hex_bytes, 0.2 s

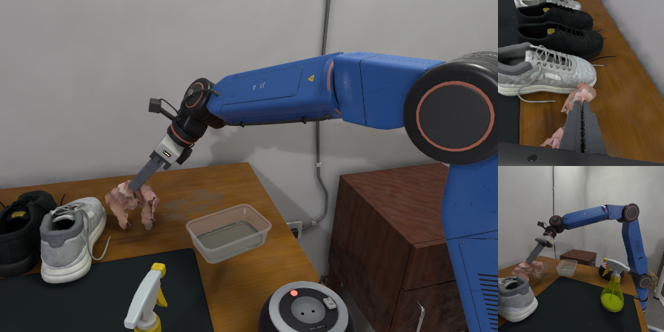R -262 448 783, -67 74 5, 8 0 100, 3. Camera 562, 1 45 89, 100 -1 0

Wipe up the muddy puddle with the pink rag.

6758AC8F7800800800F64
